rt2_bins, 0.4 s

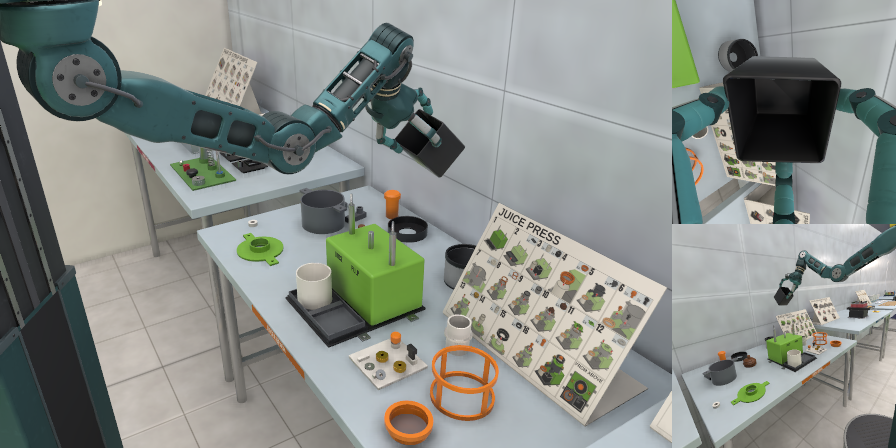R 548 471 465, 54 48 -69, 82 -9 57, 89, tips 0 -59 153, 48 28 152, -38 22 152. Base. Camera 497 -694 860, -10 88 -46, 99 10 -2

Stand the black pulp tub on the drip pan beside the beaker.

0 83 121 113 162 200 62 128 128 128 128 128 128 128 128 128 128 128 128 128
